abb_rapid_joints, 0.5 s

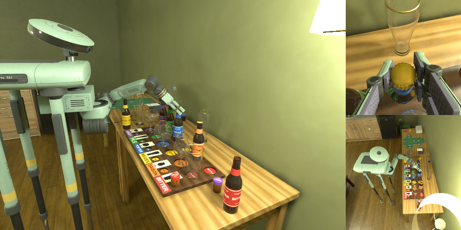R joints -87 93 62 127 97 73 -37, 713 124 227, 71 -9 -70, -11 -99 2, 29. Torso joints 594. Base. Camera 310 -991 602, 29 90 -33, 95 -30 2
MoveAbsJ [-87.0,92.8,62.4,127.1,96.7,72.6,-37.4], vmax, fine, tool0;
g_MoveTo 28.7;
Set_torso [594.1];
Set_base [0.0,0.0,0.0];

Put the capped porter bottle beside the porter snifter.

MoveAbsJ [-87.4,92.3,63.1,127.7,97.4,72.2,-37.7], vmax, fine, tool0;
g_MoveTo 17.6;
